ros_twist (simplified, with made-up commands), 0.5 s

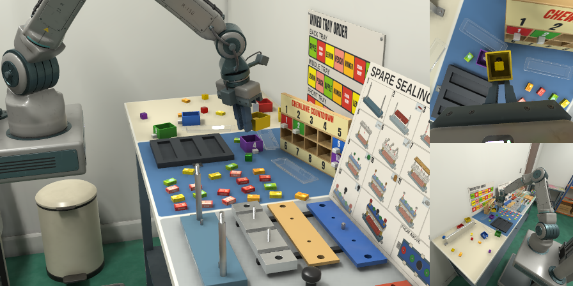R 567 -177 91, 18 11 -98, 48 -88 -1, 13. Base. Camera 205 -1472 558, 20 91 -36, 97 -22 -3

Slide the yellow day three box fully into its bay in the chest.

twist: {linear: {x: 0.067, y: -0.158, z: 0.002}, angular: {x: -0.01, y: 0.00, z: -0.33}}
gripper: {position: 0.007}
cmd_vel: {linear: {x: 0.000, y: 0.000}, angular: {z: 0.000}}
